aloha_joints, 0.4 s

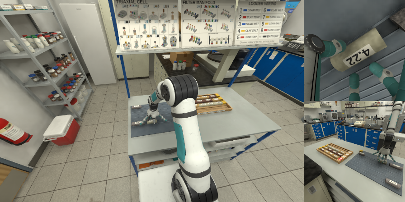R joints -6 33 108 -1 36 8, 579 57 910, 5 0 -100, 100 -2 5, 52, tips 0 -34 147, 113 -36 129, 20 28 147, -20 28 146, -111 -36 131. Torso joints 711. Base. Camera 25 172 1663, 72 -14 -68, -18 -98 0
[-0.110, 0.575, 1.889, -0.011, 0.630, 0.141, 0.33, 0.000, -0.034, 0.147, 0.113, -0.036, 0.129, 0.020, 0.028, 0.147, -0.020, 0.028, 0.146, -0.111, -0.036, 0.131, 0.711, 0.000, 0.000, 0.000]

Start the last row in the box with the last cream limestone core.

[-0.111, 0.607, 1.888, -0.012, 0.597, 0.142, 0.32, 0.000, -0.033, 0.147, 0.113, -0.036, 0.129, 0.020, 0.027, 0.146, -0.019, 0.027, 0.147, -0.113, -0.037, 0.129, 0.711, 0.000, 0.000, 0.000]
